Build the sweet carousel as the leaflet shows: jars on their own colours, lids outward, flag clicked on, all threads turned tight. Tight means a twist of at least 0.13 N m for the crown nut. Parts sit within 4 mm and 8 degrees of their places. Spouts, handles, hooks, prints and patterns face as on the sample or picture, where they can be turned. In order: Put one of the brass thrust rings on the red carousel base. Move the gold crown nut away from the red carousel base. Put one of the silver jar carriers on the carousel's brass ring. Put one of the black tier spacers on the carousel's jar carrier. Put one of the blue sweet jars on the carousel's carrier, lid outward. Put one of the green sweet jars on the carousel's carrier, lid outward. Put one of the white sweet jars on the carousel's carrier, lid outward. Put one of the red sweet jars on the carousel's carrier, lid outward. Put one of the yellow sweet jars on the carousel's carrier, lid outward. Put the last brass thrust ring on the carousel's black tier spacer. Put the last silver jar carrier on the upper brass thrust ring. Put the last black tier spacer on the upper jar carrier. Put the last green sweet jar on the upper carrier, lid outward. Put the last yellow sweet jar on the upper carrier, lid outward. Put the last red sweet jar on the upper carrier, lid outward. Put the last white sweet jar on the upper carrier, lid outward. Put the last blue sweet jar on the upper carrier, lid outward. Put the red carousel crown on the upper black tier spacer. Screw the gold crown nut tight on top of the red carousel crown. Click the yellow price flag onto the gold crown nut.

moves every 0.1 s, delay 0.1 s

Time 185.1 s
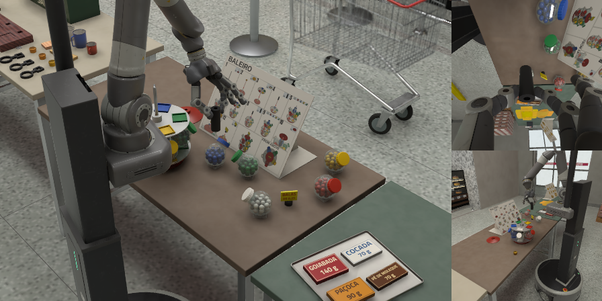C535 R484793726529590468579496561024t500475676i530594676m500522678r470595676e437662681

R460476535
R460476536
R460476536
R460476535
R460476534
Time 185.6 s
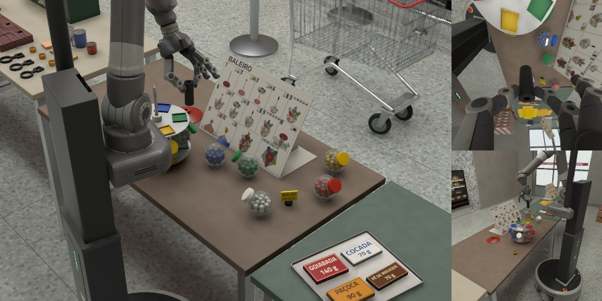C535 R462779745529590468579496561024t500475676i530594676m500522678r470595676e434662685

R461475534
R462476533
R464478531
R468481527
R476490521
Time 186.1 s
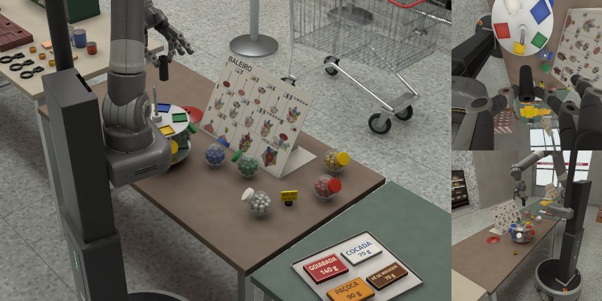C535 R442766762529590468579496561024t500475676i530594676m500522678r470595676e432665693

R484498514
R491505508
R496509503
R499507500
hold
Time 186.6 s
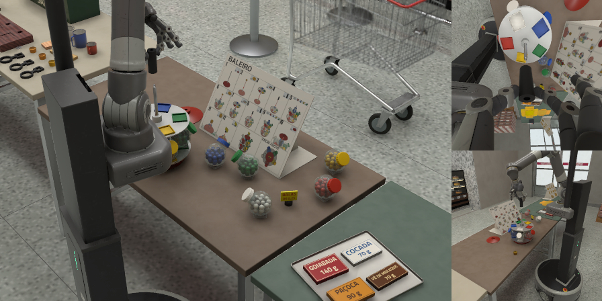C535 R434766769529590468580496560024t500475676i530594676m500522678r470595676e432668701

hold
hold
hold
R501505499
R501511499501500499500
